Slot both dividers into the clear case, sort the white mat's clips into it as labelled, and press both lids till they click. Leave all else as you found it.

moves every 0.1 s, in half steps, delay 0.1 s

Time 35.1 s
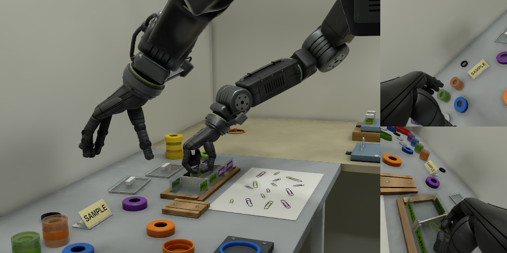C512 R504592544501598481403496476001t515529591i515548592m505537557r492535550l482534546e589523589 L471556452500600500592500461081t513510603i518411604m503410605r489410602l476412586e518484377

R575482495500442500500t500497500i499505500m500500502r500500502l500500501
R597492494500428500500t500499500m500500503l500499502
R608498493499420498500i500502499m500500504r500500503l500499503
R609502493499418498500m500500502l500499502
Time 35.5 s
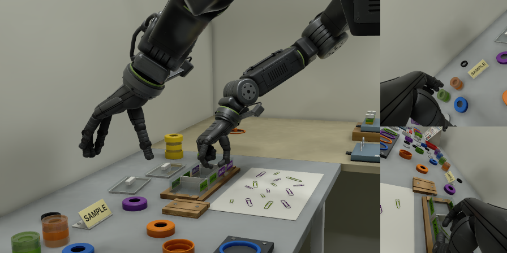C512 R516590543506598483415496448005t515526591i515552593m505537559r492535552l482534547e590516595 L471556452500600500592500461081t513510603i518411604m503410605r489410602l476412586e518484377

R609506493497416499500m500500502l500499502
R610510490497416499500r500500501l500500501
R610514490497416499500l500500501
R610516490497416499500m500500501r500499501
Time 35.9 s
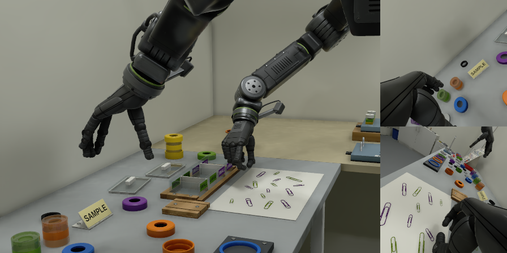C512 R536592542514598489454497411005t515527591i515552592m505537562r492535554l482533549e595512599 L471556452500600500592500461081t513510603i518411604m503410605r489410602l476412586e518484377

R608516491499416498500
R608520491499416498500r500499501
R605522492499420498500
R588530494499436498500
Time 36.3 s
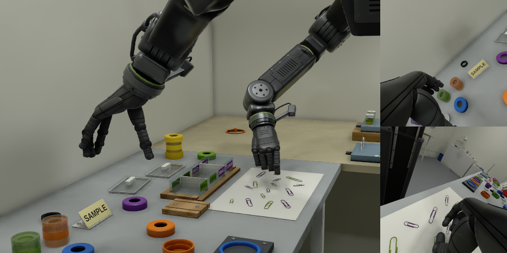C512 R554595540518598496499496400005t515527591i515552592m505537562r492534555l482533550e596513598 L471556452500600500592500461081t513510603i518411604m503410605r489410602l476412586e518484377

R565534496500456500500
R539532497
R519526498500490500500
R508518498
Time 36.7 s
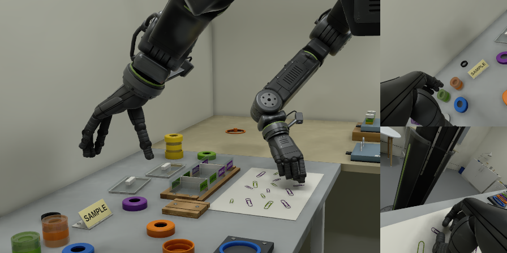C512 R562600540518598499518496402005t515527591i515552592m505537562r492534555l482533550e596515597 L471556452500600500592500461081t513510603i518411604m503410605r489410602l476412586e518484377

R502512499
hold
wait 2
Rt499504500i500495500
R502502499
